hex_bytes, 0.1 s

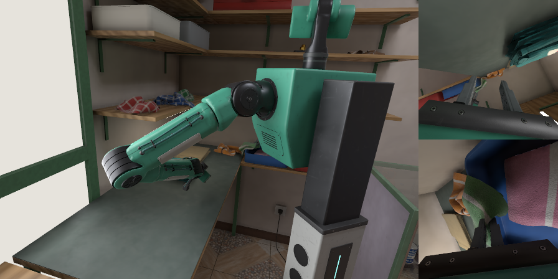R 364 479 1601, -61 74 29, 67 68 -31, 9. L -6 495 1085, 19 48 86, -74 -50 45, 46. Base. Camera 1387, 1 28 96, 100 -5 0

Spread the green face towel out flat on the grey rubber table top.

80A84D8007C37FF800F0F800800800800800800960800800800
